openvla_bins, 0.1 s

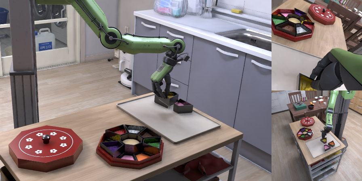R 124 19 1711, 19 90 38, -91 31 -28, 0, tips 15 38 124, 25 52 125, 6 54 125, -10 43 56. Base. Camera 788, 5 -92 -39

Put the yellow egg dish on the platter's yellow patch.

128 128 128 128 128 128 1 128 128 128 128 128 128 128 128 128 128 128 128 128 128 121
